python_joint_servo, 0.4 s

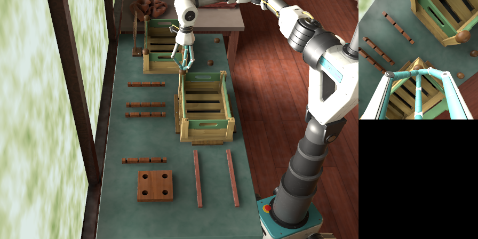R joints 105 100 -108 96 -93 84 1, 353 -574 150, 3 0 -100, -100 7 -3, 0, tips 0 -3 198, 5 2 198, -3 3 198. Torso joints 416. Base. Camera 949 829 1328, -27 -65 -71, -93 36 2
arm.servo_j([1.834, 1.745, -1.892, 1.678, -1.623, 1.475, 0.011])
arm.gripper.move(0.000)
arm.move_thumb(0.000, -0.003, 0.198)
arm.move_index(0.005, 0.002, 0.198)
arm.move_middle(-0.003, 0.003, 0.198)
torso.move(0.416)
base.move(0.000, 0.000, 0.000)

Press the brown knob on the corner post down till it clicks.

arm.servo_j([1.832, 1.754, -1.883, 1.688, -1.624, 1.480, 0.011])
arm.gripper.move(0.015)
arm.move_thumb(0.000, 0.001, 0.194)
arm.move_index(-0.005, -0.003, 0.192)
arm.move_middle(0.006, -0.004, 0.192)
torso.move(0.415)
